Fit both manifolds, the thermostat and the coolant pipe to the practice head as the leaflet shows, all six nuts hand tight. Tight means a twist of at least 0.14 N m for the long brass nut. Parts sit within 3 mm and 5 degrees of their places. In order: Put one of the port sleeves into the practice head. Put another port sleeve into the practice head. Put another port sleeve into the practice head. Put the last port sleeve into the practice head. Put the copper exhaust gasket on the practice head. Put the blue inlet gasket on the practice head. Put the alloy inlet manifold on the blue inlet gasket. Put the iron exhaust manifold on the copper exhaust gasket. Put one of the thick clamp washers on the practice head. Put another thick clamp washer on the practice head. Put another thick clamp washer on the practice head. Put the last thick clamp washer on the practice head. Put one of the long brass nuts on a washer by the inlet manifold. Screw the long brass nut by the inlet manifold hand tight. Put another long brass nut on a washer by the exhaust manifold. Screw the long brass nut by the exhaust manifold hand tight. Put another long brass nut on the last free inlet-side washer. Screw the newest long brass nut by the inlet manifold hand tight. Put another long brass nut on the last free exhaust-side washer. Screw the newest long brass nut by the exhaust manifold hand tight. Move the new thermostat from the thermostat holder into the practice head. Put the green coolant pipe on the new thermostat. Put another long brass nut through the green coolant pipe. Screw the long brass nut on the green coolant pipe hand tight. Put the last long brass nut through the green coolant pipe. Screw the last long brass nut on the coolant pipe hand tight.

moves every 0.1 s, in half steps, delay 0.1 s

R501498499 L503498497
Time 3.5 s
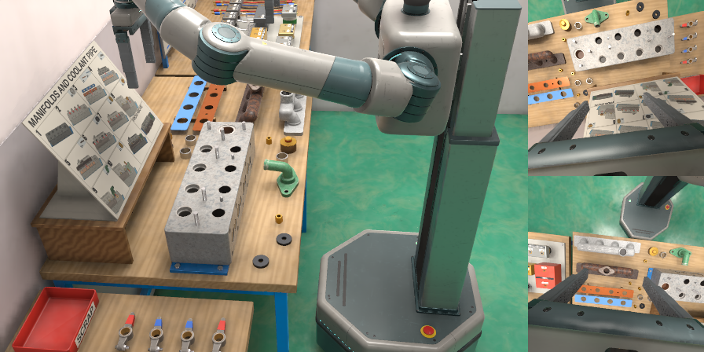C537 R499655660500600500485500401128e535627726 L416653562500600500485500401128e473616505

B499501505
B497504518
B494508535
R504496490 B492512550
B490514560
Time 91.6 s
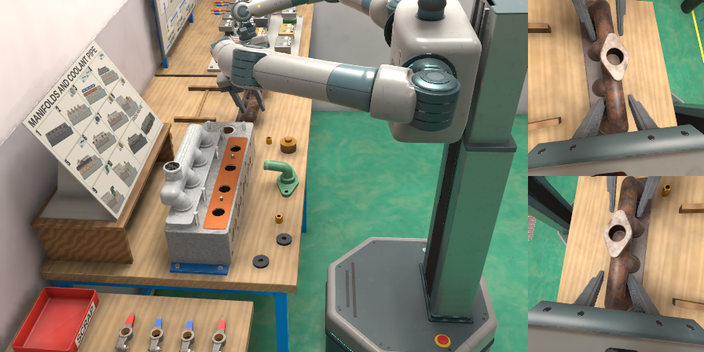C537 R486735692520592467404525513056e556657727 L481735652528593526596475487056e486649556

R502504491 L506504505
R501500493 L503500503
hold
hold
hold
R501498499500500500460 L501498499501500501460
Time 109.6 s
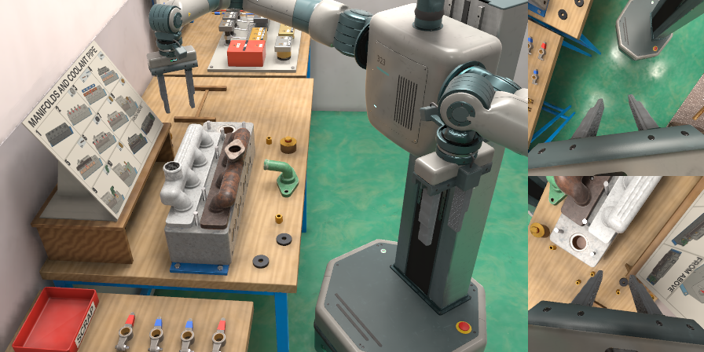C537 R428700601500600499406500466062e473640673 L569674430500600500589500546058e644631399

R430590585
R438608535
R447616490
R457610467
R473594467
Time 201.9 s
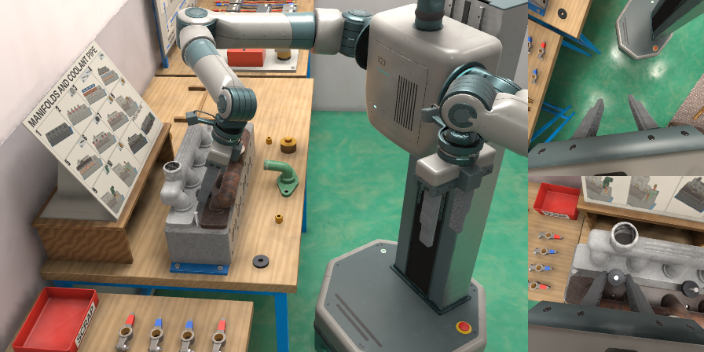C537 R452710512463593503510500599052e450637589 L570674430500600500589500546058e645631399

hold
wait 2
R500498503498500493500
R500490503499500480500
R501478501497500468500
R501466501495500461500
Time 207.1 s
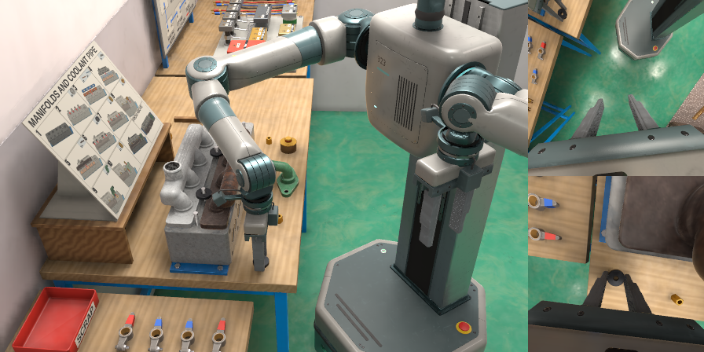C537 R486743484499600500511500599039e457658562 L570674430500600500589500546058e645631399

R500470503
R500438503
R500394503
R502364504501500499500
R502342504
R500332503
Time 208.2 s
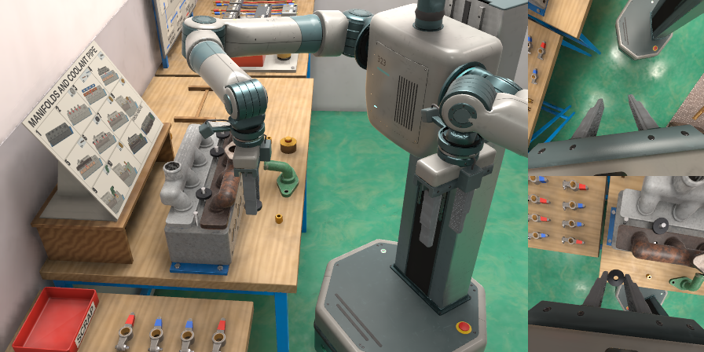C537 R482696484500600500511500599039e457631566 L570674430500600500589500546058e645631399

R350502525
R361538525
R385558522
R424562515
R462558509
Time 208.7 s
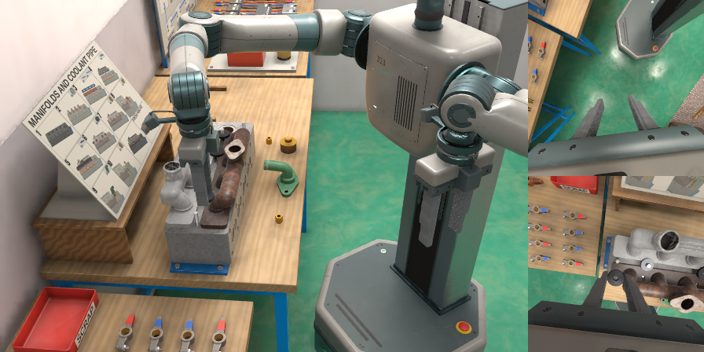C537 R455695489501600500511499599039e454634573 L569674430500600500589500546058e645631399

R487540505
hold
hold
hold
hold
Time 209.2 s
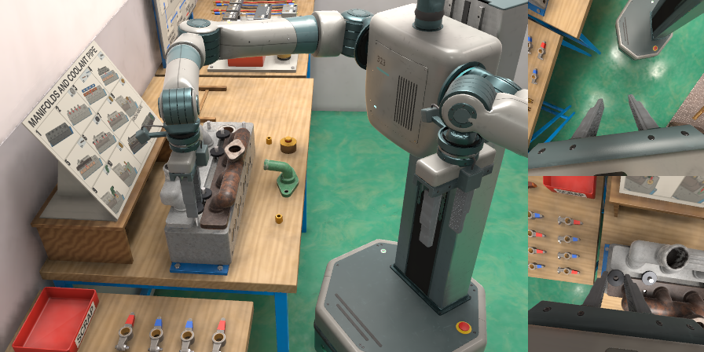C537 R450703489500600500511500599039e453638575 L570674430500600500589500546058e645631399

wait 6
R500498503
R500500503
R500502503
R500506503
R500510503
R501512501
R501512501
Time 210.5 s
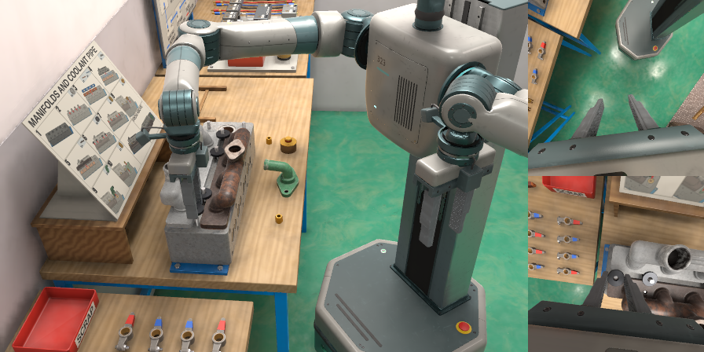C537 R450705489500600500511500599039e453639575 L570674430500600500589500546058e645631399

R501512501
R502512504
R502512504
R500512503
R500512503
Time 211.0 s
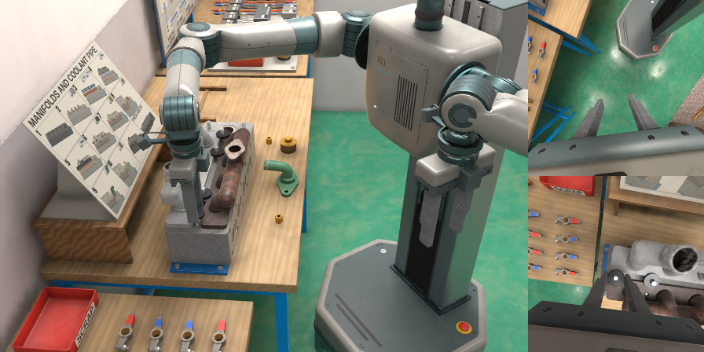C537 R450708489500600500511500599039e453641575 L570674430500600500589500546058e645631399

R500512503
R501510501
R500508503
hold
hold
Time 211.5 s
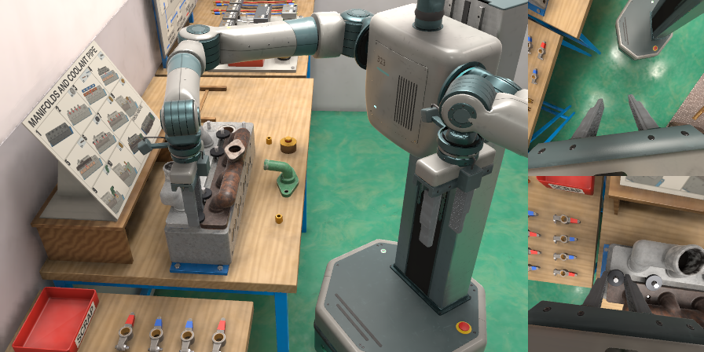C537 R450710489500600500511500599039e453642574 L570674430500600500589500546058e645631399

hold
R503500503500500500515
R503500503500500500512
hold
R500498503
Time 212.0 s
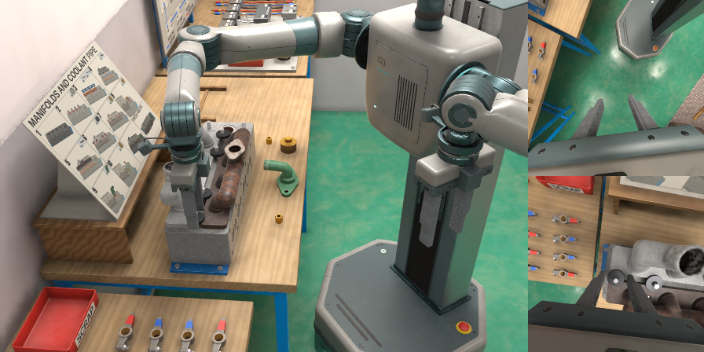C537 R450711489500600500511500599051e452642574 L570674430500600500589500546058e645631399

R500492503
R502462504
R502424507
R505382521497496500500
R509358543499492499500
R516364580499488501500
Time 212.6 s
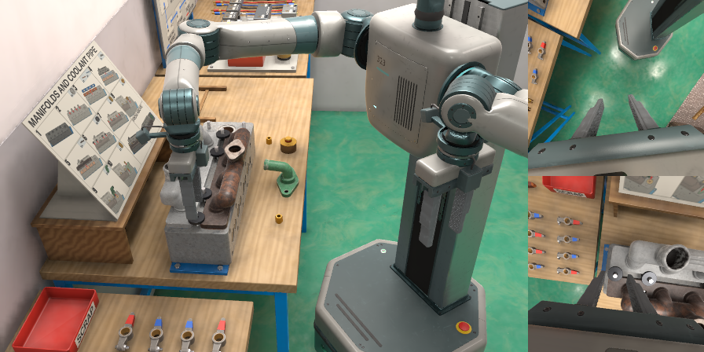C537 R450701490500600500511500599051e453637575 L569674429500600500589500546058e645631399

R524388616502484504500e493434602
R528432647502480510500
R529470664502478513500
R532504673502478515500
R532522676501478517500
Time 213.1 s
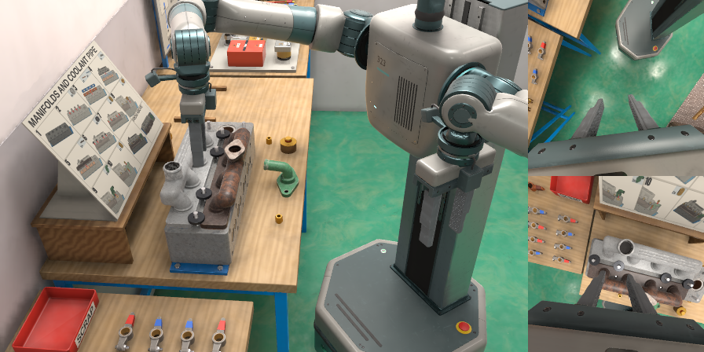C537 R454681513495600499499501600051e451625597 L570674430500600500589500546058e645631399

R532532676501478517500
R531534674498476517490
R525538674498476517500e536534680
R516540675498476517500e554538684
R498542674498478517500
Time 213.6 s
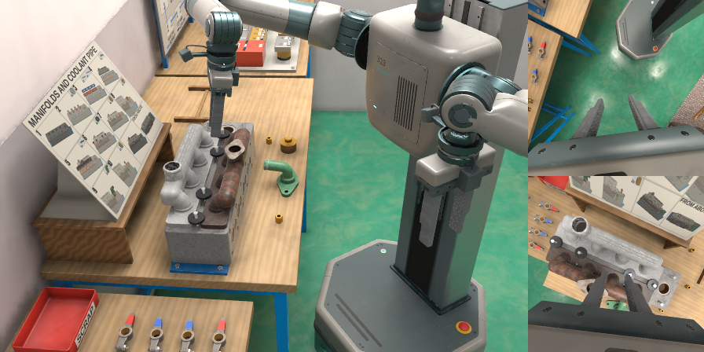C537 R460686548482598496483501599041e454630633 L570674430500600500589500546058e645631399

R479542671498478517500
R455542662498478517500
R432542652495478517500
R406542639495478517500
R385540623494478519500
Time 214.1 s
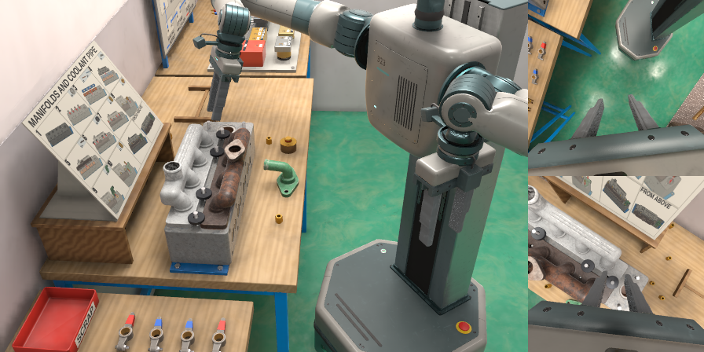C537 R454695581471595489467501594041e473642673 L569674430500600500589500546058e645631399

R365536604494478519500
R351534586494478519500
R340532571492478517500
R336530561494478516500
R334530557495478512500
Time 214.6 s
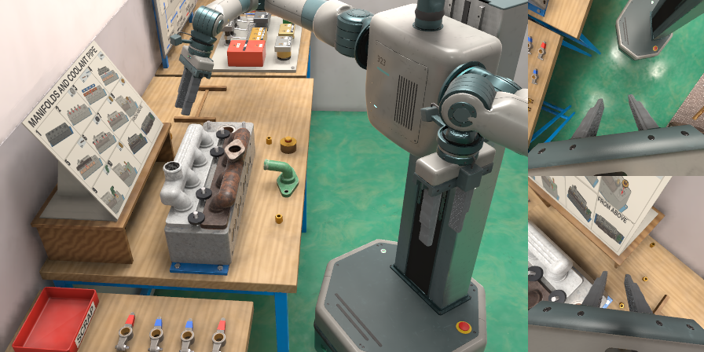C537 R426703602463590479452501588041e491649691 L569674430500600500589500546058e645631399

R334530554498478509500e462498471 Le497498500
R334532551499482504500
R338536550499486504500
R366566540499490504500
R401596529
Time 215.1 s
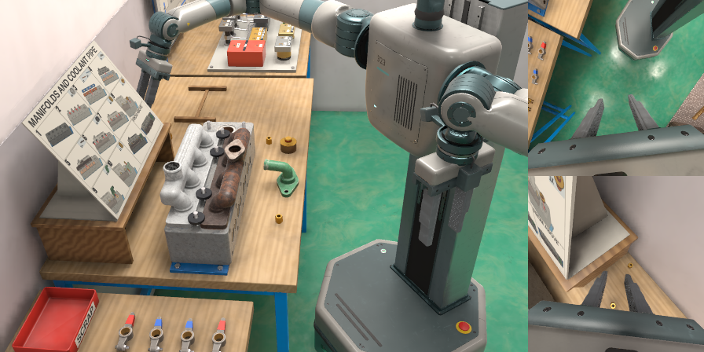C537 R392710614463588471440501580041e484649686 L569674430500600500589500546058e645631399

R443604515500498503500
R472592504
R491558498
R498530496
hold
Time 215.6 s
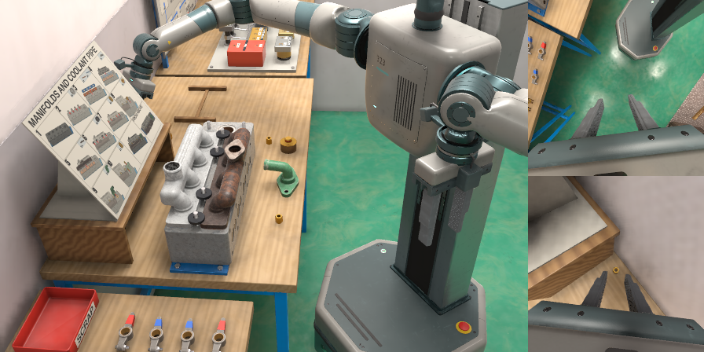C537 R379729618463588470438501578041e478654679 L569674430500600500589500546058e645631399

hold
hold
hold
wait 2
R504496496
hold
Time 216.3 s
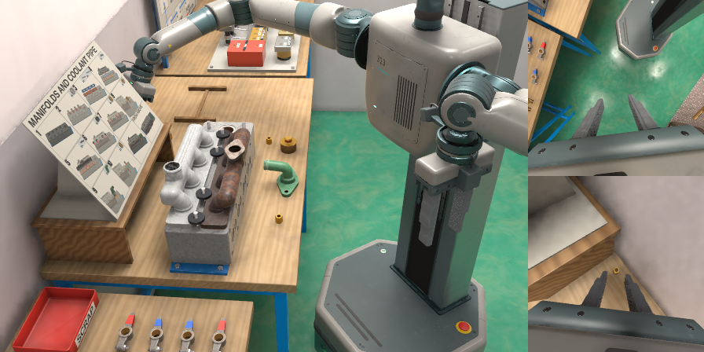C537 R379730618463588470438500578041e477654679 L569674430500600500589500546058e645631399

hold
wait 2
R499506499
R494514495
R490526491
R485536487
